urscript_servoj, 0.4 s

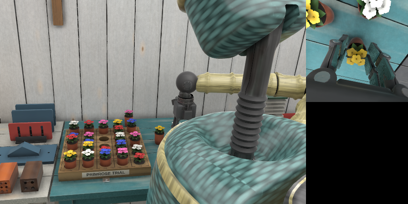R joints 116 73 67 124 97 87 -106, 583 -375 907, 0 0 -100, -43 -90 0, 46. Torso joints 544. Base. Camera -198 382 1475, 74 -56 -37, -59 -81 5
servoj([2.0211, 1.2793, 1.1623, 2.1593, 1.6864, 1.5251, -1.8497])
rq_move(150)
set_torso([0.544])
set_base([0.000, 0.000, 0.0000])

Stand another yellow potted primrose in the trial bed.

servoj([2.0166, 1.2794, 1.1582, 2.1607, 1.6787, 1.5159, -1.8486])
rq_move(149)
set_base([0.000, 0.000, -0.0002])
